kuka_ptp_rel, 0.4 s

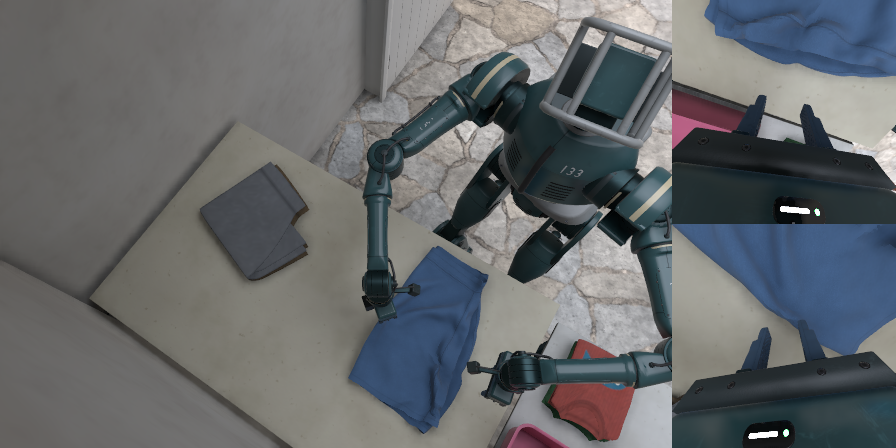R joints 80 11 -93 58 -90 78 -110, 560 -45 99, -4 10 -99, 41 91 7, 39. L joints 88 53 -98 95 -92 74 -26, 501 268 140, 8 -7 -99, -92 -39 -4, 49. Torso joints 435. Base. Camera 835 157 1498, -23 -31 -92, -75 66 -4

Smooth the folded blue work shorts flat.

R: PTP_REL {A1 0.07, A2 1.85, A3 1.25, A4 1.60, A5 1.04, A6 -0.60, A7 14.86}
R: GRIP(42.6)
